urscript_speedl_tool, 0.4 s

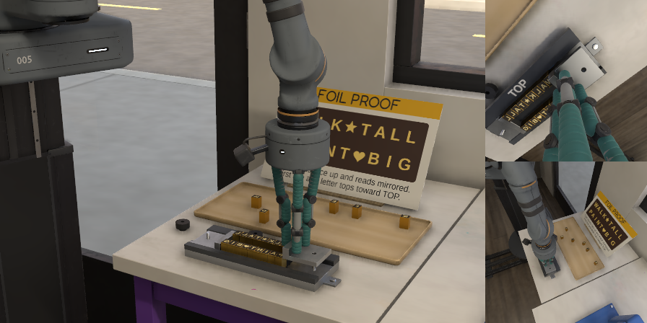R 83 527 1093, 0 100 0, 86 0 -52, 20. Camera 587, 0 34 94, 100 1 0

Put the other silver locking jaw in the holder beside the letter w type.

speedl(in_tool([0.000, 0.001, 0.019, 0.00, 0.00, 0.00]), a=5)
rq_move(231)
